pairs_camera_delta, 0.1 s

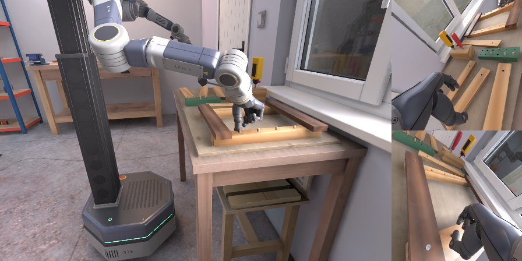R 151 -3 660, 6 90 43, 59 -38 71, 6, tips 18 32 104, 18 63 108, 6 44 74, -10 40 66, -22 39 59. L -12 -396 1277, 2 92 39, -90 -16 42, 60, tips 15 -9 125, 23 -84 126, 6 -84 125, -10 -40 66, -22 -39 59. Base. Camera 1065, -2 -92 -39

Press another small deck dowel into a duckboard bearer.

R: position x=+0 y=+12 z=+7 rotation rx=+0.1 ry=-0.2 rz=+0.0 grip=+2 thumb thumb_x=+0 thumb_y=-1 thumb_z=+2 index index_x=+0 index_y=+0 index_z=+0 middle middle_x=+0 middle_y=+0 middle_z=+0 ring ring_x=+0 ring_y=+0 ring_z=+0 little little_x=+0 little_y=+0 little_z=+0 | L: position x=+1 y=+0 z=+0 rotation rx=+0.1 ry=+0.0 rz=+0.1 grip=+1 thumb thumb_x=+0 thumb_y=+0 thumb_z=+0 index index_x=+0 index_y=+0 index_z=+0 middle middle_x=+0 middle_y=+0 middle_z=+0 ring ring_x=+0 ring_y=+0 ring_z=+0 little little_x=+0 little_y=+0 little_z=+0 | base forward=+0 left=+0 turn_left=+0.0
